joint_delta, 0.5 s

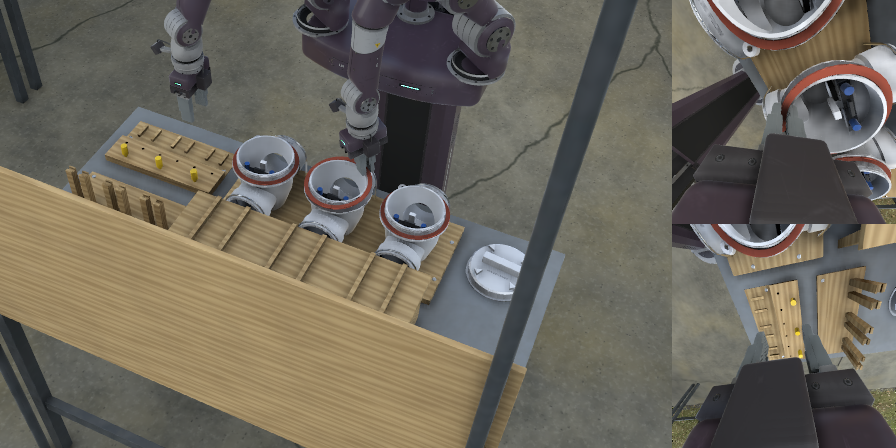R joints 34 9 47 95 0 29 -124, 336 -377 238, -1 0 -100, 100 0 -1, 50. L joints -37 36 19 121 0 11 90, 277 25 172, -9 7 -99, 79 -60 -12, 10. Torso joints 829. Base. Camera 1574 491 1559, -61 -25 -76, -41 91 3

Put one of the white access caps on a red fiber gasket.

R500498500501500500500500 L500503503500499494501515 B500500500
